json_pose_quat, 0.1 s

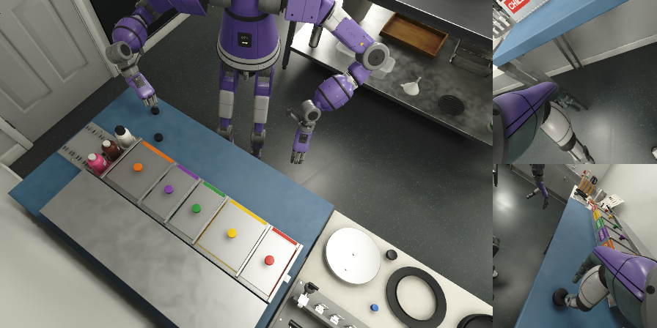R 256 -351 916, 0 0 -100, 64 77 0, 13, tips 15 27 124, 15 67 125, 7 44 74, -10 40 66. L 273 279 750, -25 0 -97, -97 1 25, 96, tips 15 12 123, 21 -106 124, 4 -106 125, -13 -107 122. Base. Camera 961 127 1894, -45 -4 -89, -16 99 3
{"right": {"position": [0.256, -0.351, 0.916], "rotation": [0.000, 0.343, 0.939, 0.000], "gripper": 0.013, "thumb": [0.015, 0.027, 0.124], "index": [0.015, 0.067, 0.125], "middle": [0.007, 0.044, 0.074], "ring": [-0.010, 0.040, 0.066]}, "left": {"position": [0.273, 0.279, 0.750], "rotation": [0.088, 0.700, -0.704, -0.087], "gripper": 0.096, "thumb": [0.015, 0.012, 0.123], "index": [0.021, -0.106, 0.124], "middle": [0.004, -0.106, 0.125], "ring": [-0.013, -0.107, 0.122]}, "base": [0.000, 0.000, 0.000]}

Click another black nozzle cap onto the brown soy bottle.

{"right": {"position": [0.256, -0.351, 0.902], "gripper": 0.012, "thumb": [0.015, 0.029, 0.124], "index": [0.015, 0.066, 0.125], "middle": [0.007, 0.043, 0.073], "ring": [-0.010, 0.040, 0.065]}}
